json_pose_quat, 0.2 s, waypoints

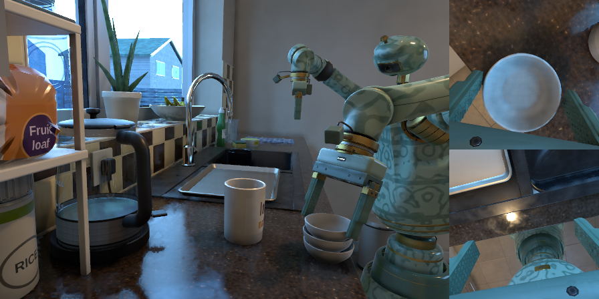R 447 3 218, 0 0 -100, 0 -100 0, 110. L 396 631 65, 28 24 -93, 64 -77 -1, 92. Camera 475 1166 267, 20 -97 -16, -98 -21 3
{"right": {"position": [0.447, 0.003, 0.218], "rotation": [0.000, 1.000, 0.000, 0.000], "gripper": 0.110}, "left": {"position": [0.396, 0.631, 0.065], "rotation": [0.068, -0.923, -0.334, -0.178], "gripper": 0.092}}

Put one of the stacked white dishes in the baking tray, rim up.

{"left": {"position": [0.396, 0.631, 0.064], "rotation": [0.068, -0.924, -0.332, -0.178], "gripper": 0.048}}
